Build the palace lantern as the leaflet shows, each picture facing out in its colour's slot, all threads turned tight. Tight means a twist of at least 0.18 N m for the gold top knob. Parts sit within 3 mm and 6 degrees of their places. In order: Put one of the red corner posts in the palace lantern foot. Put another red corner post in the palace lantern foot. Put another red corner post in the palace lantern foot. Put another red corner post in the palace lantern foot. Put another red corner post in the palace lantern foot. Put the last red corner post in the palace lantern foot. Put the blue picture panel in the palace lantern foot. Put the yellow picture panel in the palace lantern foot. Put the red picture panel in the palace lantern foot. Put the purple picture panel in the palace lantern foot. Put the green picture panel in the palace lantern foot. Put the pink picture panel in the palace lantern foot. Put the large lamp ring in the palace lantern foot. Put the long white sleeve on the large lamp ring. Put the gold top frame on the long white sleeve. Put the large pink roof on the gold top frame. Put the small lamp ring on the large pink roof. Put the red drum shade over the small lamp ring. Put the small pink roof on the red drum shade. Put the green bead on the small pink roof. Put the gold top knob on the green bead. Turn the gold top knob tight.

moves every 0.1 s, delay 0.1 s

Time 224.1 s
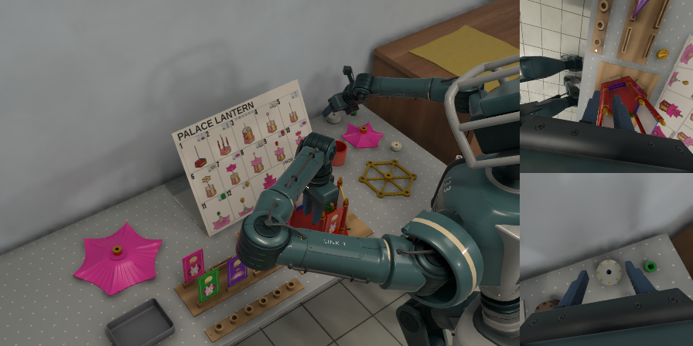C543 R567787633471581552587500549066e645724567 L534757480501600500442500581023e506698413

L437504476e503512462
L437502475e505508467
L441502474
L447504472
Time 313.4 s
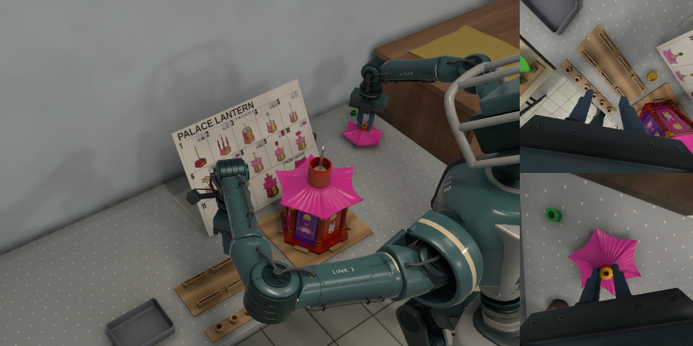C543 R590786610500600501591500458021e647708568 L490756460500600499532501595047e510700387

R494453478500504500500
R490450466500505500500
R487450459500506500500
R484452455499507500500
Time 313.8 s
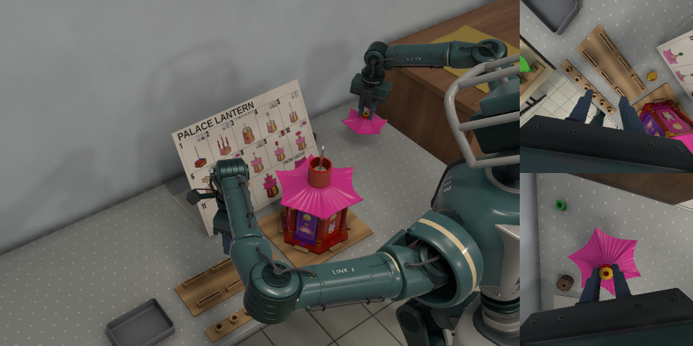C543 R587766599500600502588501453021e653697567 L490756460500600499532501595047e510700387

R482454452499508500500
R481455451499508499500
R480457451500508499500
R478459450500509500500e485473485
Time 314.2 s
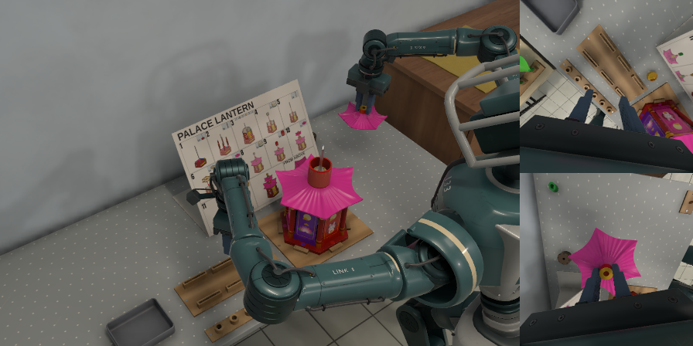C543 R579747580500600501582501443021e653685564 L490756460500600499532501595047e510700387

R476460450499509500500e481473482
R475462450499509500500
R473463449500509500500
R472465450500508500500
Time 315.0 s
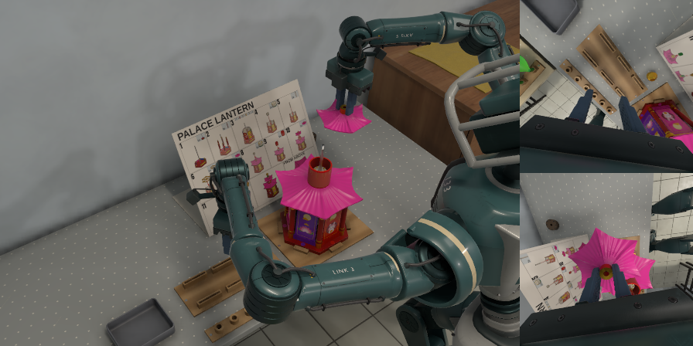C543 R557716537500600501565501424021e633666546 L490756460500600499532501595047e510700387

R471480447500506500500e468493464
R474486451500505500500e471496466
R481496460e479499474
R488504471499502501500e487500484
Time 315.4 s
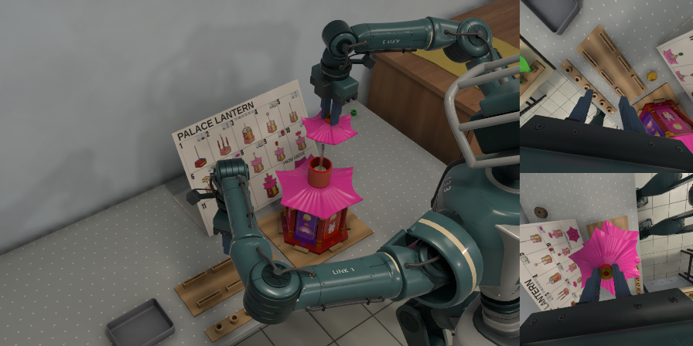C543 R545708516500600502559501419021e619663531 L490756460500600499532501595047e510700387

R495510484
R499511495
R500509500500500500500
R500506501
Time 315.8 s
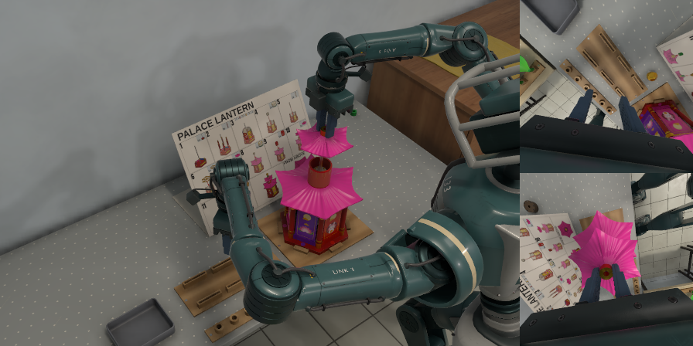C543 R543712510499600501558501418021e616663527 L490756460500600499532501595047e510700387

hold
hold
hold
R499503500
R499506500
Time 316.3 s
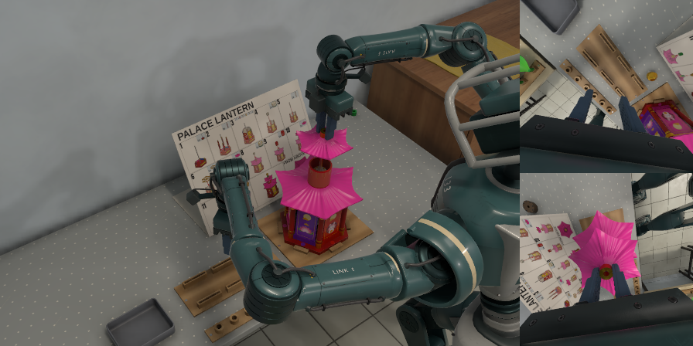C543 R543713510499600501558501418021e616663527 L490756460500600499532501595047e510700387

R499508500
R500507501
hold
R500502500
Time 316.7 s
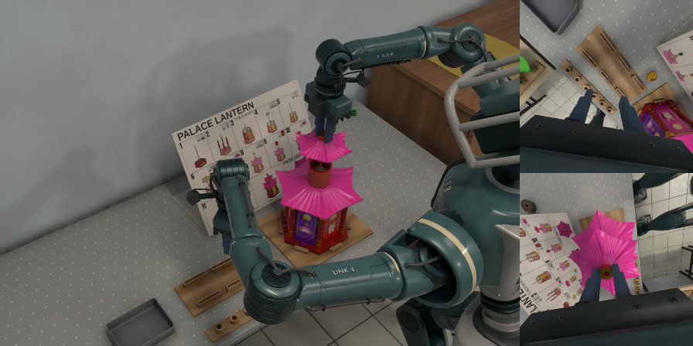C543 R543716510499600501558501418021e615664528 L490756460500600499532501595047e510700387

hold
hold
hold
hold
R500507500
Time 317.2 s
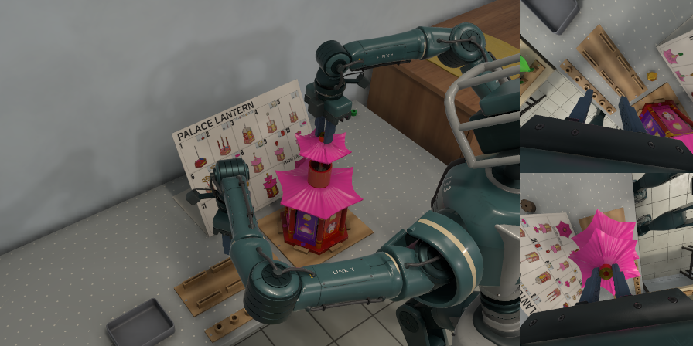C543 R543717510499600501558501418021e615664528 L490756460500600499532501595047e510700387

R500516500
R500525501
R500530501
R500526500
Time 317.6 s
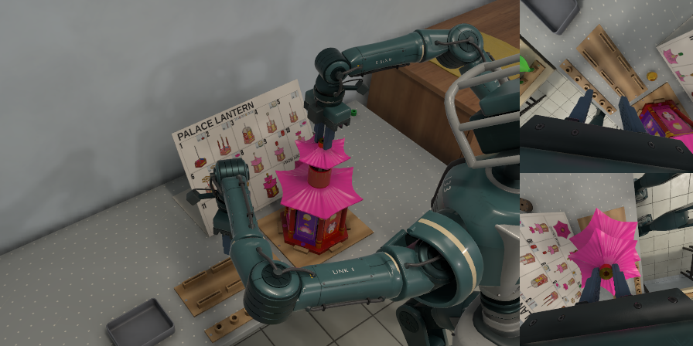C543 R543723510499600501558501418021e615666530 L490756460500600499532501595047e510700387

R500518500
R500508500
hold
hold
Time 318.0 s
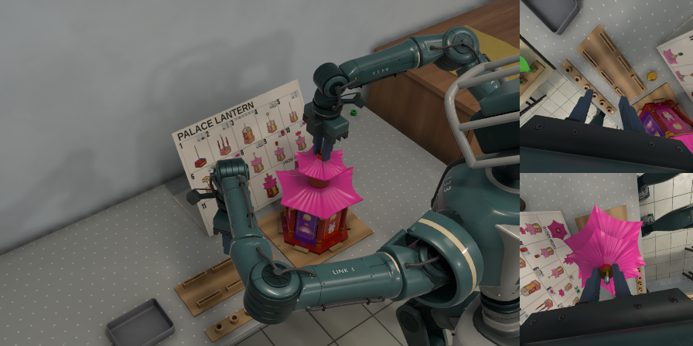C543 R543730510499600501558501418021e614669532 L490756460500600499532501595047e510700387

hold
R500501500500500500513
hold
hold
hold
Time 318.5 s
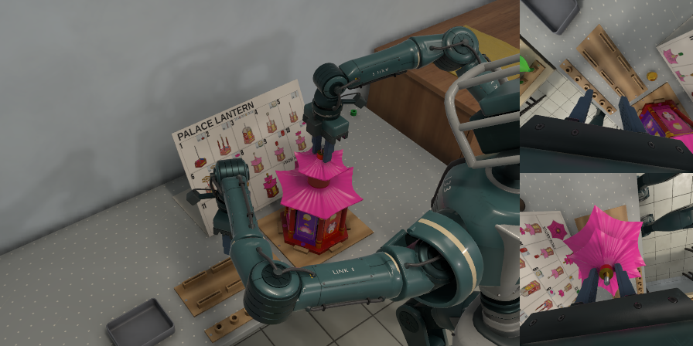C543 R543731510500600501558501418034e614669532 L490756460500600499532501595047e510700387

hold
hold
R500493500
R500485500
R500475500
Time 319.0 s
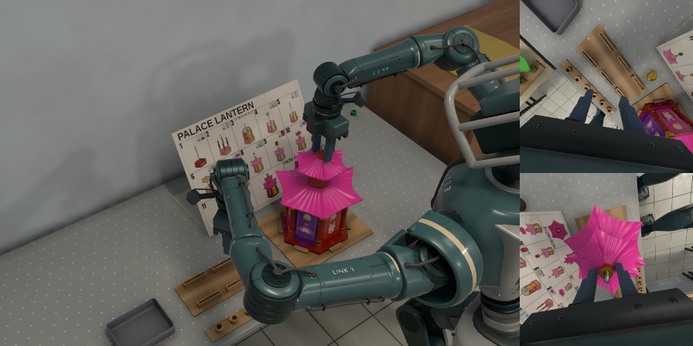C543 R543729510499600501558501418034e614669532 L490756460500600499532501595047e510700387

R500471501500501500504
R503473507500502500500
R506481515500503501500e511491503
R511492530499505502500e519494515
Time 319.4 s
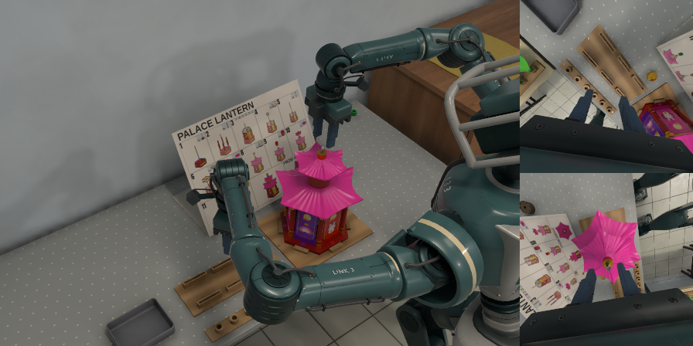C543 R544718512499600501556501417038e616666530 L490756460500600500532501595047e510700387

R516504543498508503500e525500526
R518515553498511504500e529505533
R518521555498513504500e530508533
R518526555497514505500e530511531
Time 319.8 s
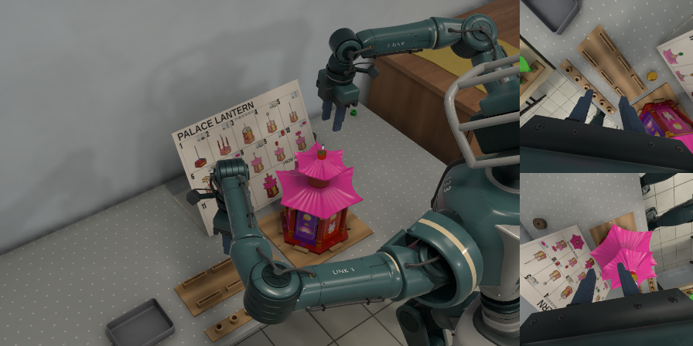C543 R550720530494600499545502411038e626665539 L490756460500600499532501595047e510700387

R517529555497515506500
R516530555498517506500
R516530554499518506500
R516531554499518507500
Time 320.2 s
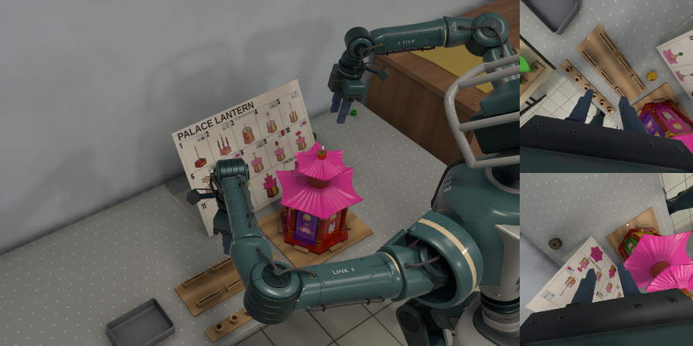C543 R557733554485599497523501403038e638671552 L490756460500600499532501595047e510700387

R516533554499518508500
R515533555500519508500
R515532554501520508500e523524517
R515532554501519508500e523531518
